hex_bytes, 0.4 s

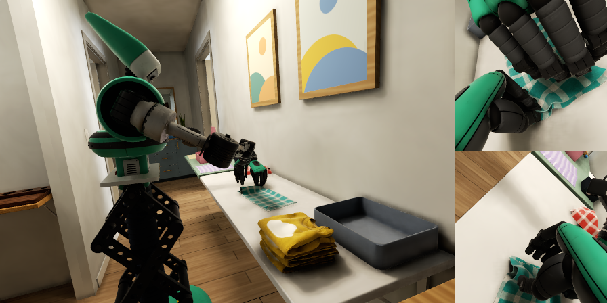R 35 339 1101, 1 100 -1, -28 1 96, 34, tips 15 22 124, 21 72 125, 4 72 126, -13 72 121, -28 74 109. L 128 390 1162, 2 100 -1, -38 2 92, 0, tips 16 -42 125, 22 -53 126, 4 -49 125, -12 -47 122, -27 -49 110. Base. Camera 408, -1 16 99, 100 9 0

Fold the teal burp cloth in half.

7D37F483B7FF81B7E4D2280B8D07CD7F37947E77FF7BC7F28007D47FF7FC7D8803800800800800800800FFF800800800800800800800800800800800800800800800800800800
